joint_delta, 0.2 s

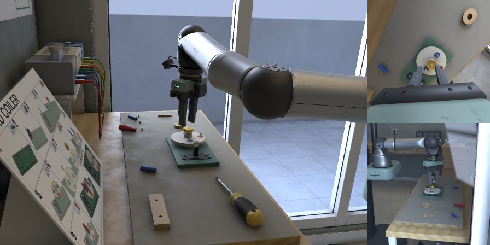R joints -2 87 -98 88 -92 -96 -37, 486 -384 106, 2 -3 -100, -75 -66 0, 34. Torso joints 461. Base. Camera 702 558 429, -20 -92 -32, -98 20 3

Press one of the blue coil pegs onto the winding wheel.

R446504499553536542473500
